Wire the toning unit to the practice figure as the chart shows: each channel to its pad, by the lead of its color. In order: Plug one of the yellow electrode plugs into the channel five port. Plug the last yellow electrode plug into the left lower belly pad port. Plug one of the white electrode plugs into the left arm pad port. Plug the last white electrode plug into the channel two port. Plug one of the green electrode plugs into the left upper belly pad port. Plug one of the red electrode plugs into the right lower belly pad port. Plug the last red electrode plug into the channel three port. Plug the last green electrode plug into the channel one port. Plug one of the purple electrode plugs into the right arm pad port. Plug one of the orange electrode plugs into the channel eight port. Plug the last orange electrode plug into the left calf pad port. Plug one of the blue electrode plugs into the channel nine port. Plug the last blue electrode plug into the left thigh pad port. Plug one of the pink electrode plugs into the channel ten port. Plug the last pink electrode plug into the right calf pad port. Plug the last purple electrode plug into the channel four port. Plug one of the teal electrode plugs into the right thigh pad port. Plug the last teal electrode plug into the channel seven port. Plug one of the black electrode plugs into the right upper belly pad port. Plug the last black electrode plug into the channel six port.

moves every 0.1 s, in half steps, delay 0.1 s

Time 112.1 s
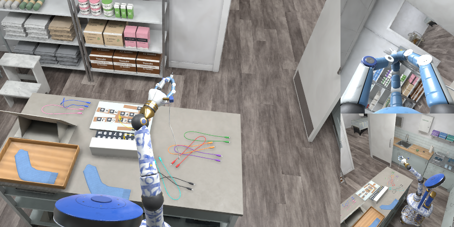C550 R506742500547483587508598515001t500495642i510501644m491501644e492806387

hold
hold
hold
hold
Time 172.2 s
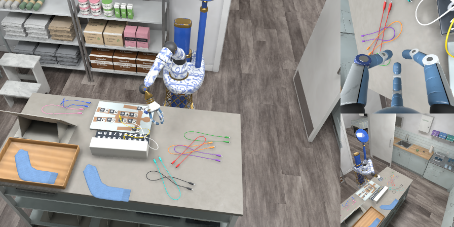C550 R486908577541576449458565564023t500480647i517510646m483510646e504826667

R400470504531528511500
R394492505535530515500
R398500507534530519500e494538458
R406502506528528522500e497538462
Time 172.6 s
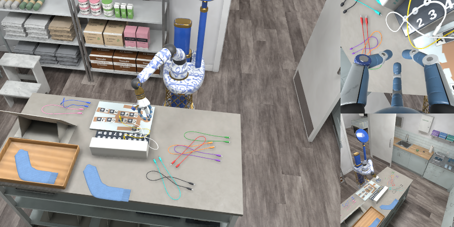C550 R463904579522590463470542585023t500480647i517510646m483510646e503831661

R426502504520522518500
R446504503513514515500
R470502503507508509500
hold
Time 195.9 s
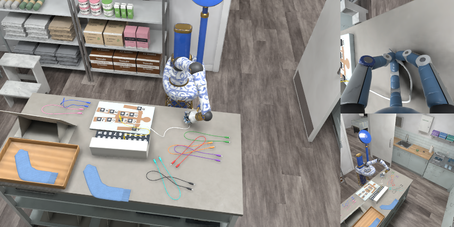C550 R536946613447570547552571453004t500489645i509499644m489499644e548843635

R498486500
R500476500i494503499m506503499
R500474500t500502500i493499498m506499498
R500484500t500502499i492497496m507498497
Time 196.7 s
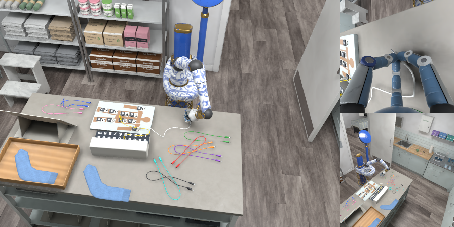C550 R536941613447571547553571453002t500493643i509503645m489503645e547840637

Rt500499500i494499497m506499497
Rt500496502i498502500m502502500
hold
Rt500502499i492498496m508498496
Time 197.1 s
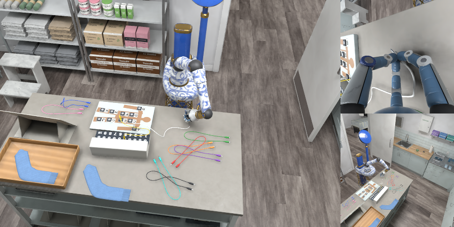C550 R536941613447571547553571453003t500491644i509503645m489503645e547840637

Rt500511494i483492488m517492489
Rt500511494i482491488m518492489
Rt500509495i481492487m518493488
Rt500502499i489497494m511498494
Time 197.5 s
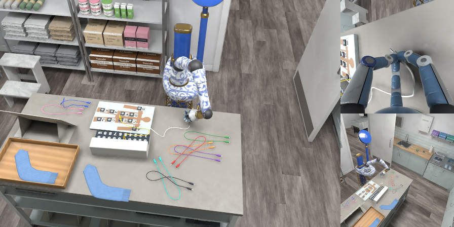C550 R536941613447571547553571453001t500494643i509502645m490502645e547840637

Rt500495502i497501499m503503499
Rt500495503i498502500m502504500
Rt500496502i498501499m502503500
Rt500504498i490496495m509497495
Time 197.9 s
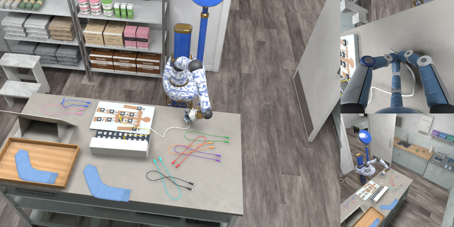C550 R536941613447571547553571453005t500490645i509504646m489505645e547840637

Rt500514492i480490486m520490487
R500502500t500517489i475487481m525487481
R500508500t500513492i476489482m524489483
R500512500t500506497i482494489m517495490
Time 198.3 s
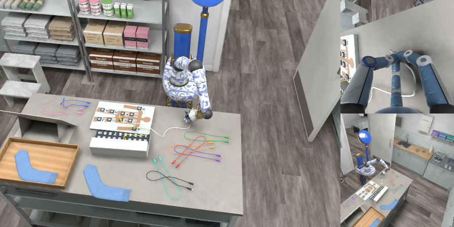C550 R536942613447571547553571453000t500495642i509501645m490501644e547841636

R500514500t500499500i490499495m509500496
R500512500t500497500i493500496m506500497
R500506500t500493502i499502499m501503499
Rt500488503i506506501m495507501
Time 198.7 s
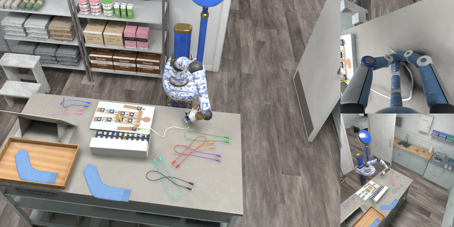C550 R536945613447571547553571453002t500492643i509503645m489501644e547842635

Rt500487503i509508502m492508502
Ri510508502m492509503
Ri506504501m495505502
Rt500499501i503502501m498502501
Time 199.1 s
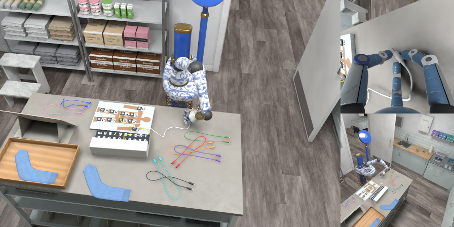C550 R536945613447571547553571453023t500479646i517509646m483509646e547842635

R500498500m498502501
R500492500
R498484500m499502501
R499472492t500502499i499499499m502499499
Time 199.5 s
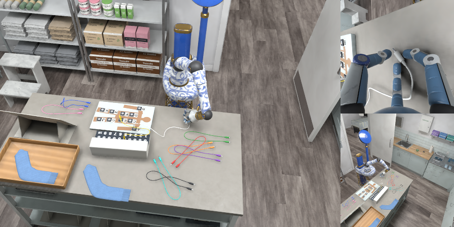C550 R536943613447571547553570453027t500478647i519511647m481511647e547841636

R502452472t500502500i499499500m501499500
R502446452t500501500
R501458444
R502474452
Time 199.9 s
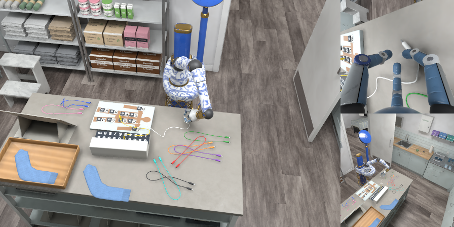C550 R537933604448571547553570452024t500480647i518510647m482510647e546841636

R500488474
hold
hold
hold
R496514530493506493500
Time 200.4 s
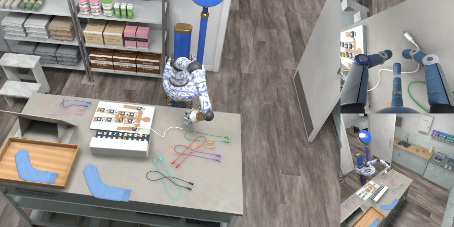C550 R537931601447571547553571452024t500480647i518510647m482510647e546842635

R493528561487510485500
R491532559485510483500
R495536543487510485500
R498536522
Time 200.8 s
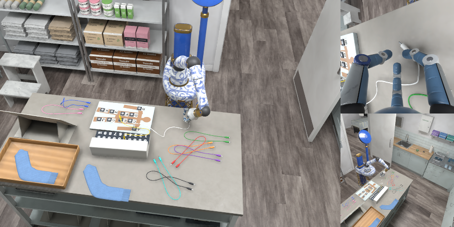C550 R536938612457580543556561443024t500480647i518510647m482510647e541833641

R499532510
R500526502
R500520500
R500510500
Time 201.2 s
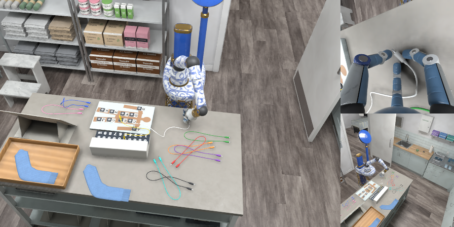C550 R536945614460581543556559441023t500480647i518509646m483509646e541835639

hold
Ri500503501m500504501
Ri500504501m500505501
hold
R500498500500502500500i500505501m500506501
R502492500
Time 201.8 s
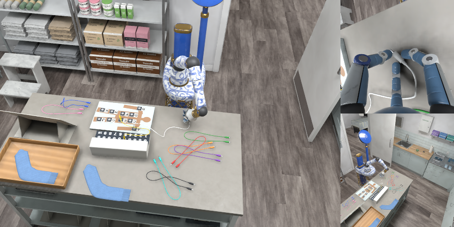C550 R536945614460581543556558441022t500480647i517509646m483508646e541835639

R502494498i501504501m499506501
R502502498500502500500t500503500i499499501m501500501
R500512500t500505500i497496500m503496500
R500518500t500505500i496496500
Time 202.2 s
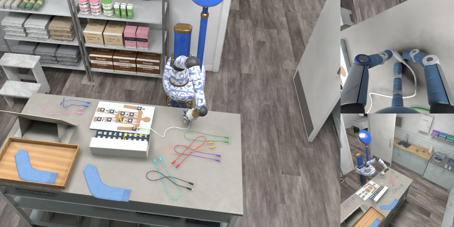C550 R536945613461581543555558440018t500483647i515508646m485508646e541835639

R500516502t500505500i496499501m503499501
R498512502t500505500i496501501m503501501
R498512502t500504498i496502499m503502499
Rt500506497i495501498m505501498
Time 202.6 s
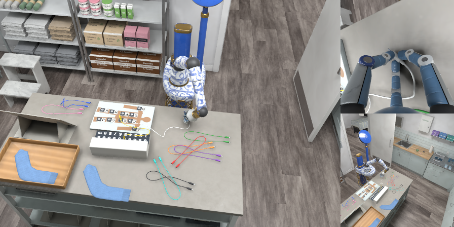C550 R537946613461581543555558440010t500485647i512502645m488503645e542836638

R496514502
hold
hold
R498512502
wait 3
R498508502504500502500
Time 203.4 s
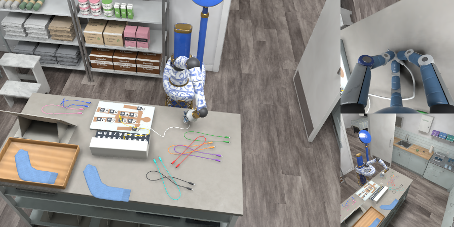C550 R536946613460581543555559440009t500485647i511502644m488502644e542837638

R498506500509500507500
R500506500511500509500
R500506500511500509500t500506497i494500498m505501499
R500506500511500509500t500506497i493500497m506500498
